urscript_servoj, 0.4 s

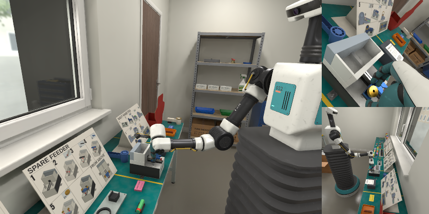R joints 25 1 67 -36 -96 95, 477 -348 876, 0 0 -100, -14 -99 0, 35, tips 15 22 124, 24 71 125, 6 73 125, -10 40 63, -22 40 57. Torso joints 451. Base. Camera 623 529 1424, -19 -94 -27, -98 18 4
servoj([0.4290, 0.0212, 1.1766, -0.6217, -1.6820, 1.6574])
rq_move(163)
set_thumb([0.015, 0.022, 0.124])
set_index([0.024, 0.071, 0.125])
set_middle([0.006, 0.073, 0.125])
set_ring([-0.010, 0.040, 0.063])
set_little([-0.022, 0.040, 0.057])
set_torso([0.451])
set_base([0.000, 0.000, 0.0000])

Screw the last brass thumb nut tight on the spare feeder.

servoj([0.1724, 0.1213, 1.5835, -0.3577, -1.3154, 0.8513])
rq_move(164)
set_thumb([0.014, 0.022, 0.124])
set_index([0.024, 0.072, 0.125])
set_middle([0.006, 0.072, 0.125])
set_ring([-0.010, 0.040, 0.066])
set_little([-0.022, 0.040, 0.059])
set_base([0.000, 0.000, -0.0003])
